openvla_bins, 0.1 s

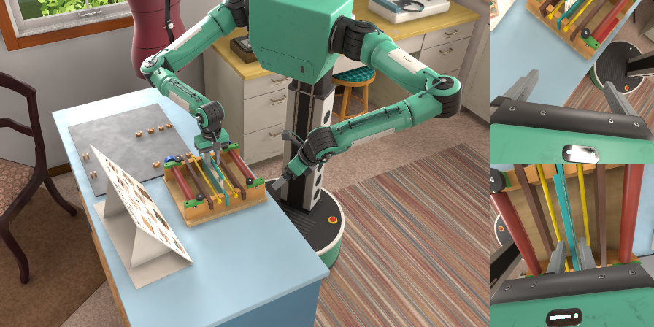R -115 -4 1741, 0 76 65, -91 27 -32, 22. L 128 36 1548, -43 45 78, 57 -53 63, 110. Base. Camera 1267, 0 -76 -65

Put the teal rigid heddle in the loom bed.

126 122 124 128 128 128 51 128 128 128 128 128 128 254 128 128 128
